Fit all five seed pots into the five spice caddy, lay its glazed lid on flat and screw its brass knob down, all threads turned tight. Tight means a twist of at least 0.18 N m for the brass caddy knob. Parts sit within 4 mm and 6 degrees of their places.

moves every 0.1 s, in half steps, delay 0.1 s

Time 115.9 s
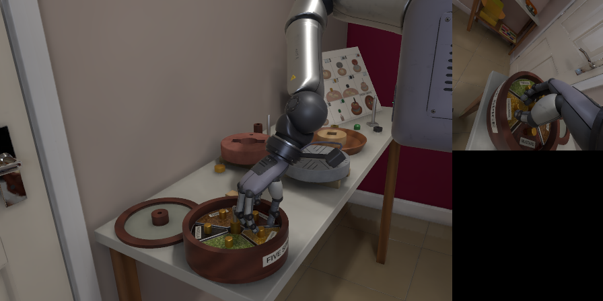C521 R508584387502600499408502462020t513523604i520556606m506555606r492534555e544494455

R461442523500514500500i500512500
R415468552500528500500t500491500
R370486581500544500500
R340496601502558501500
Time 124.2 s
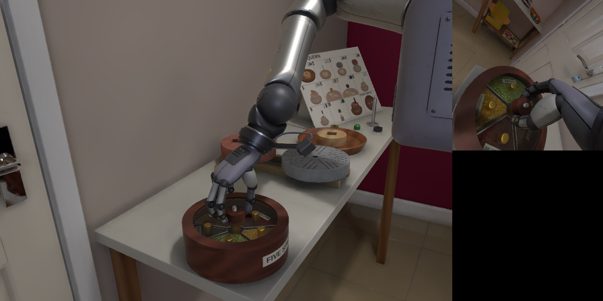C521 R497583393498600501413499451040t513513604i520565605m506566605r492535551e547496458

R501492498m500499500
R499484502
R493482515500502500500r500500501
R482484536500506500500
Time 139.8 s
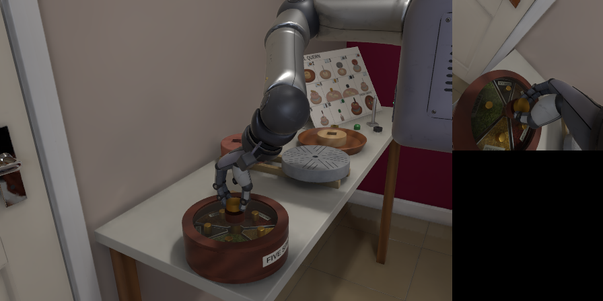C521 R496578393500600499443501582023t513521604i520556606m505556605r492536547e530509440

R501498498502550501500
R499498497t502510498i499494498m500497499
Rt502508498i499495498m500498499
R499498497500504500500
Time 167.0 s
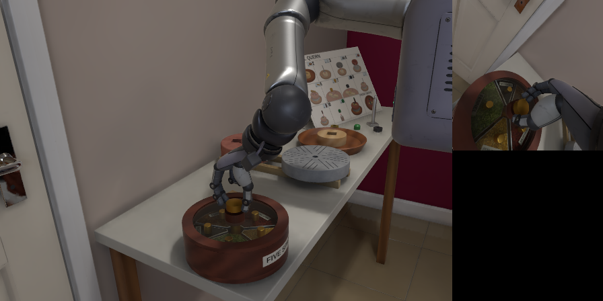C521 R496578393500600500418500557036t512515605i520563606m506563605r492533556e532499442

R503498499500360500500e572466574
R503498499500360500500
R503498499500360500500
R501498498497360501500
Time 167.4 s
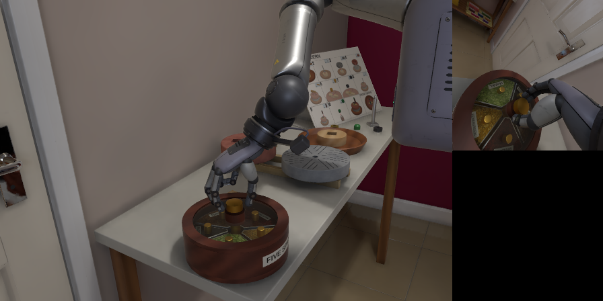C521 R497578393501600501405501469036t512515605i520563606m506563605r492533556e545489454

R497496495497360501500
R497496497497362501500
R498494499497364501500
R500494500498384499500e451470381
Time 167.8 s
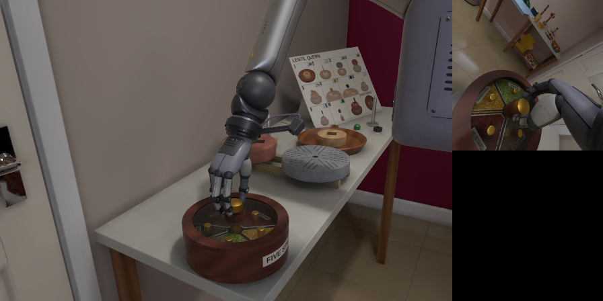C521 R496579392500600500448500414036t512515605i520563606m506563605r492533556e542477443

R504496501501414498500t501502500i500498500m500499500
R504498499501450498500t501506500i500494500m500495500
R503498499501476498500
Rt500505500i500494500m500495500
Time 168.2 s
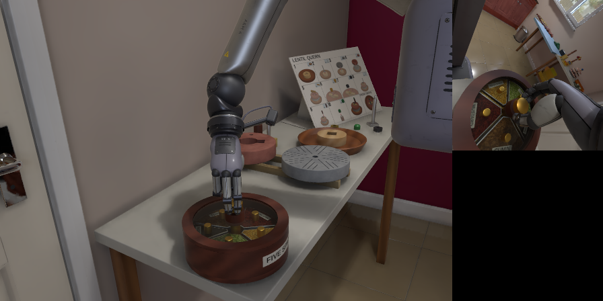C521 R496578393500600500494500400029t513518605i520560606m506560605r492533556e535473428

Rt500505500m500494500
Rt500502499i500497499m500498499
Rt500507498i499496498m500497498r500500498
R501500498500508500500
R501500498500522500500t500508499i499495499m500496499r500500497
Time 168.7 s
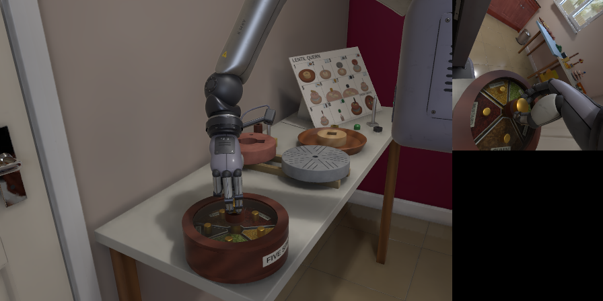C521 R496578393501600500496500400025t513520604i520558605m506558605r492533555e534473427

R501498498499552502500
R499498497499586502500t501507499r500500498e535500573
R499498497497610501500t502506499i500497500m499498500r500500498
R503500499499618497500r500501498e562578657
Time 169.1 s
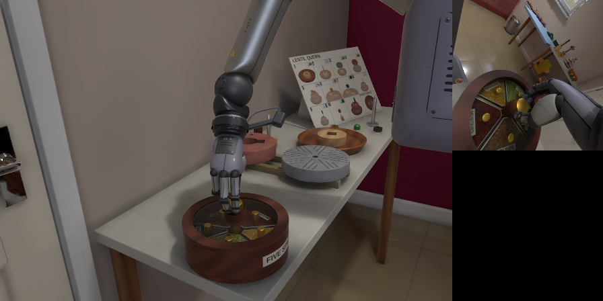C521 R496578393500600500471500404024t511520605i520557605m506556605r492533552e537472431

R507502498499620496500e561618655
R506500500501626496500t504509498m500499499
R500496500502634501500t505510498i500497499m500496498r500501499e510624560
R497494503501640503500t503508498m500494498
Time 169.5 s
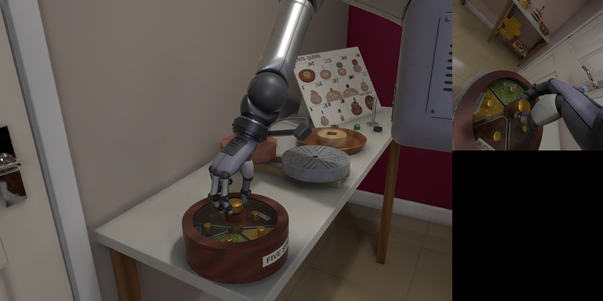C521 R497579392502600500412502453023t513522604i520556606m505558605r492534550e547493457

R497494503501642504500t501506499
R497496501501642504500m500494499
R499496502501642503500
R500496500501642503500e435558424
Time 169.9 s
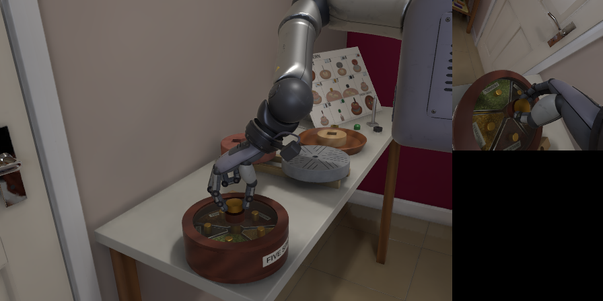C521 R496578392501600499403501523024t512521605i521556605m505557605r492535550e540502453

R501496498502640501500t505508498m500496498r500500499e439538417
R501496496502638501500
R501496496503626499500t506508499
R501498498502598501500
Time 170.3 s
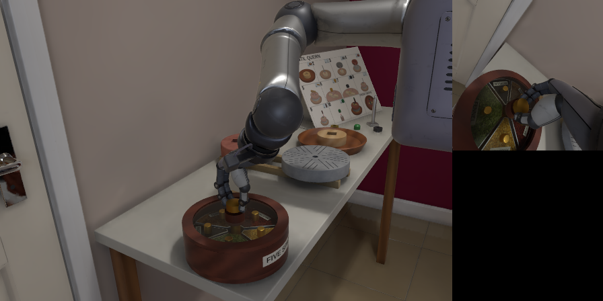C521 R496578393500600499459501591024t512520604i521556605m505556605r492535549e529511438

R501496498502566501500r500500501
R503498499502536501500i498496499
Rt503508498
R501498498
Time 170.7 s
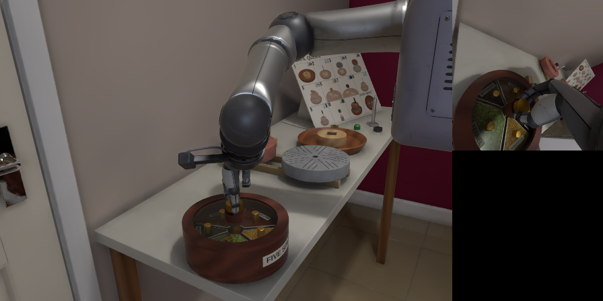C521 R496578393500600500496500600024t513520605i520556605m506557605r492535549e527514434

Rr500500499
hold
Ri500497500
Rt501503500i500499500m500498500
Rt500499500i500501500m500501500r500500501
Rt500498500i500502500m500502500
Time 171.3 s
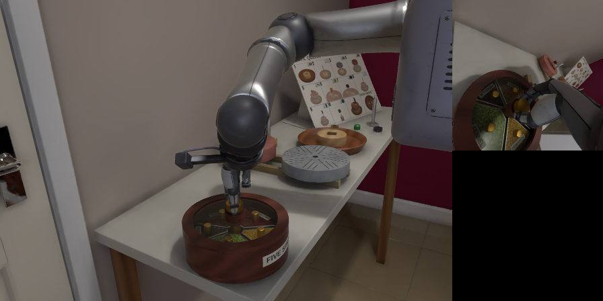C521 R496578393500600500496500600025t514520605i520557606m506558606r492535549e527514434

Rt500497500i499503500m500503500
Rt500496500i500504500m500504500
Ri500505500r500499502
Rr500499504
Rt499499500r500499504
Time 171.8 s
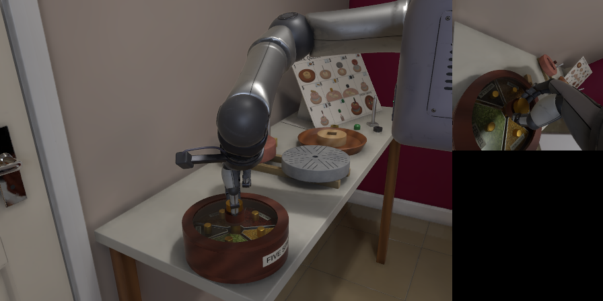C521 R496578393500600500497500600033t513516605i520561606m506562606r492535550e527514434

Rr500500503
Rr500500502
R500498500500492500500e501486504
R500498500500480500500e499470502
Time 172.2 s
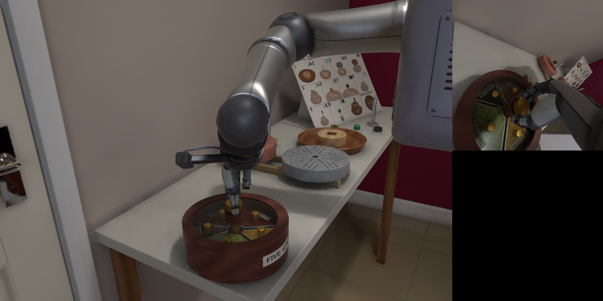C521 R496578393500600500496500600035t513515605i520564606m506563606r492534555e527514434

R500498500500454500500r500500501e500436500
R501498498500424500500
R501498498500402500500
R502498501500390500500
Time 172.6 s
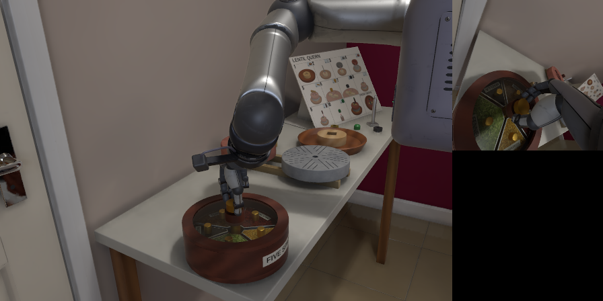C521 R496578393499600500467500594036t513515605i520564606m506563606r492534555e527506434

R502498501500384500500
R503498499500382500500e544454559
R503498499500384500500
R503498499500386500500
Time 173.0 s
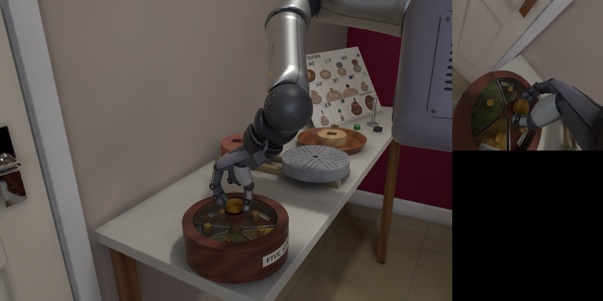C521 R496578393500600499411500546036t513515605i520564606m506563606r492534556e534494444

R503498499500406500500
R501498498500430500500t500503500i500497500m500497500
R501498498500460500500t500506500i500494500m500494500
R499498497500480500500i500493500
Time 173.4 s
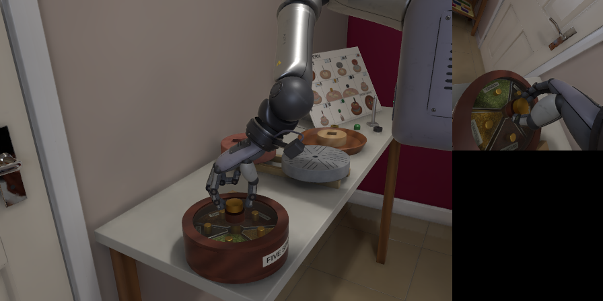C521 R496578393500600499400500502031t513517605i520561606m506560606r492534556e541490451

Rt500505500i500493500m500494500
Rt500503499i500497499m500498499
Rt502520494i499490497m499490496r500500498
Rt504534485i498484494m499484492
Rt505540479i497480492m499480490r500500497
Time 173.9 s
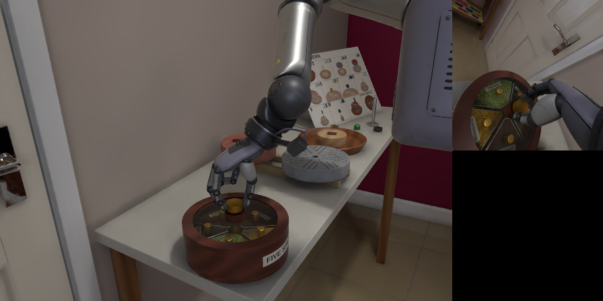C521 R496578393500600499400500498023t513521604i520556605m505557605r492534555e541490451

hold
R500500500t504539480i496479492m498479490r500500498
R499504497500502500500t504537482i496480493m498480491r500500498
R498504499500514500500t503534484i497482493m500482492r500500498
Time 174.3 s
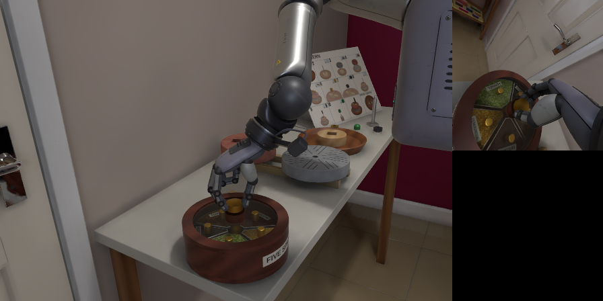C521 R497578392500600499400500499020t513523604i520556605m501555605r492534552e541490451

R498504499500528500500t503529488i498484495m504486494r500500498
R499502497500540500500t501525491i498487496m501489496r500500498
R499502497500548500500t500521493i497489497m501491496r500500498
R499502497500554500500t501518495i497491498m501492497r500501498
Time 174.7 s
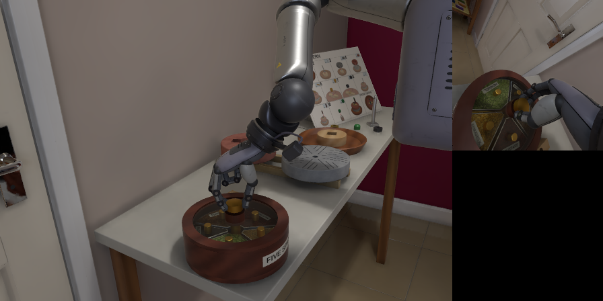C521 R496578393500600499401500514021t511522604i522555605m504556605r492534549e539491450

R500502500500556500500t503515496i497493498m501493497
R500502500501558498500t506514496i498494498
R500502500501556498500t507516496i498493498r499501499
R501500498500552500500t508521494i498490497m499491497
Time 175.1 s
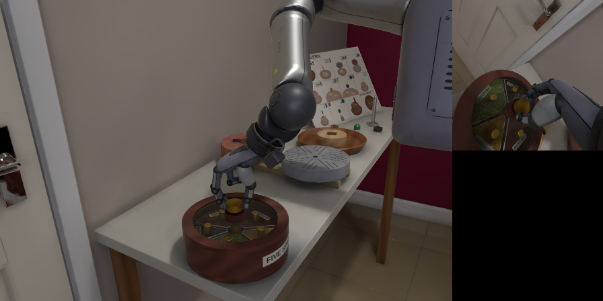C521 R496579393500600499413500549021t508522604i520555605m506555605r492535548e534495444

R501500498500548500500t510527490i498487496m499487495e482524479
R501500498500542500500t511529489i498486495
R501498498500536500500t513527489
R501498498500528500500t514526491i497488496
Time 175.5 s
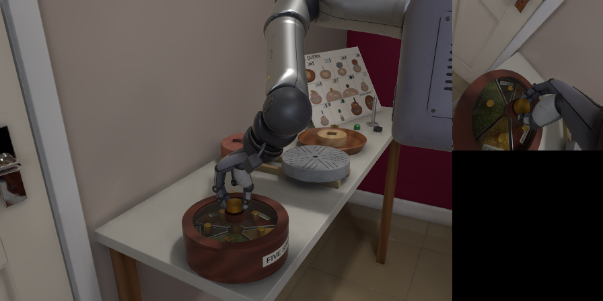C521 R496579393500600499426500567019t505524603i521554605m505555605r491536547e532498441

R501498498500520500500t515524491m499488495
R501498498501514498500t516522493i497490497m499490496
Rt517519494i497491497m499491497
Rt516516496i497492498m499492498
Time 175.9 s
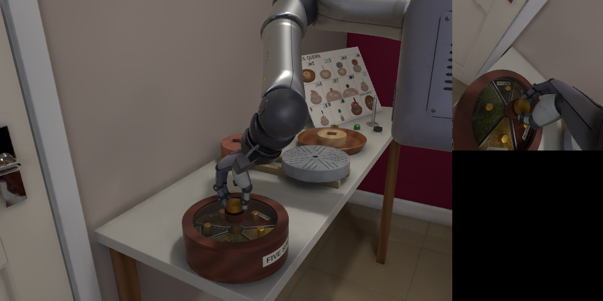C521 R496579393500600499434500575019t505523603i521554605m505556605r491536547e530500440

Rt514514497i498493498m500493498
R501500498500502500500t513513497i498493498
Rt513512497i498493498
Rm499493497
Rt514516496i498492498m499492497
Rt510511498i498494498m499494498
Rt502503500i500499500m500499500
Rt500499500i500501500m501501500
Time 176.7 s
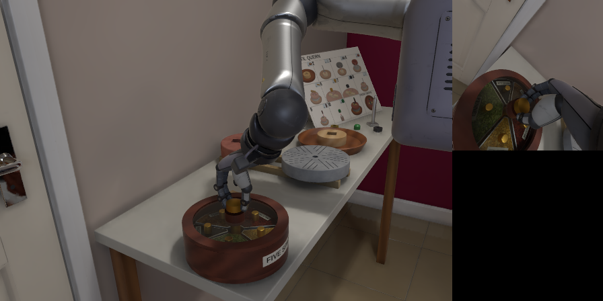C521 R496579393500600500434500575021t507522604i520555605m505556605r491536547e530500439

Rt500498500i500502500m501503500
Rt501496500i500504500m500503500
Rt502495500i500506500m500505500r500500501
Rt504495500i500506500m500505500r500499504
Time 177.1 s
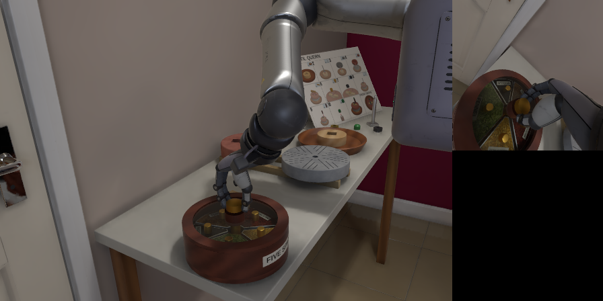C521 R496579393500600500435500576026t506520604i521558606m506559606r491536547e530500439

R500498500t504497501m500503500r501498505
Rt504499501i499501500r501498506
hold
R500498500500498500500t502500500r500500503
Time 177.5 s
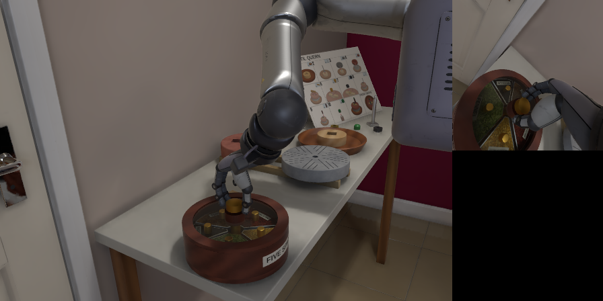C521 R496579393500600500435500576036t510515605i520564606m506563606r492534552e530500439

R500498500500490500500
R500498500500474500500
R500498500500450500500
R500496500500428500500e530474537
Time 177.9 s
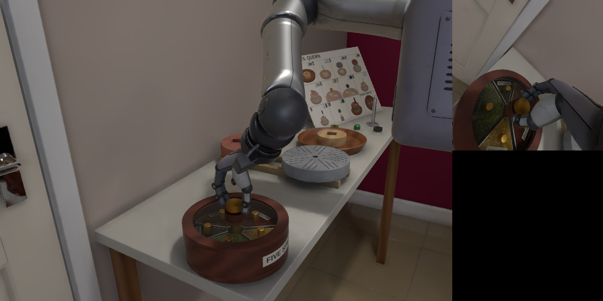C521 R496579393500600499431500572036t512515605i520563606m506563606r492534555e531499440

R501494498500416500500
R503496499500416500500
R503496499499434502500
R503496499499456502500t500506500i500494500m500494500
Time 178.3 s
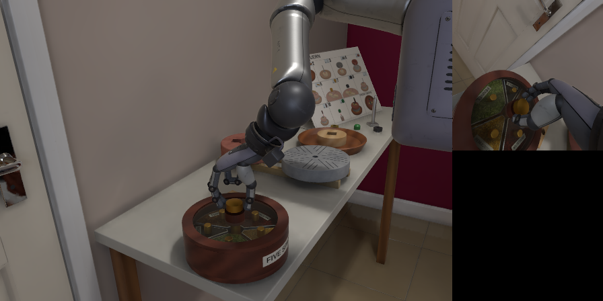C521 R496578393500600499407501535036t512515605i520563606m506563606r492534555e536494446

R501498498500478500500
Ri500494500m500494500
Rt500505500m500495500
Rt501511497i500494498m499494498
